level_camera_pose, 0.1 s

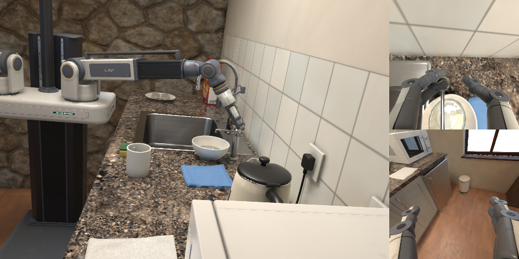R -763 334 787, 43 50 -75, -87 3 -48, 126, tips 0 -75 146, 12 74 147, -12 74 147. L 220 360 1192, 58 81 -11, 0 -14 -99, 28, tips 0 24 145, 12 -22 147, -12 -19 144. Camera 511, 4 32 95, 99 -11 0
R309584447543550425413503452126t500500500i500500500m500500500 L555590548558581489500486401028t500500500i500500500m500500500

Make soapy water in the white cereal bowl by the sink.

L555593547557581488500485401031t500501500m500494504
